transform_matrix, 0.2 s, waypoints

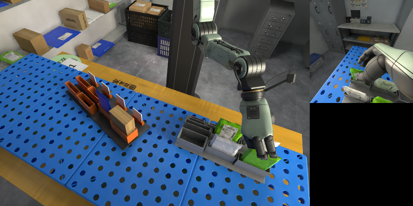R 691 374 258, 9 57 -82, 99 -16 0, 34, tips 19 30 149, 31 83 150, 8 82 150, -13 48 80. Camera 1048 94 774, -62 -18 -76, -29 96 1
matrix: 0.131 0.987 0.088 0.691 0.810 -0.158 0.565 0.374 0.572 -0.003 -0.820 0.258; gripper: 0.034; thumb: 0.019 0.030 0.149; index: 0.031 0.083 0.150; middle: 0.008 0.082 0.150; ring: -0.013 0.048 0.080

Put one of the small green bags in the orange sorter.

matrix: 0.131 0.987 0.088 0.691 0.810 -0.158 0.565 0.373 0.572 -0.003 -0.820 0.242; thumb: 0.019 0.031 0.149; index: 0.031 0.082 0.150; ring: -0.013 0.049 0.080
